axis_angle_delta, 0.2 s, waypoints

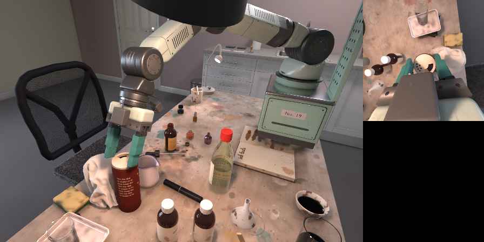R 369 577 170, 1 46 -89, 100 -2 1, 58. Camera 89 858 473, 36 -80 -48, -90 -43 3

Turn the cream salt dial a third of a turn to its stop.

position: -0.1 -0.1 -0.3; rotation: -0.02 0.04 1.00 9.6; gripper: 5.3
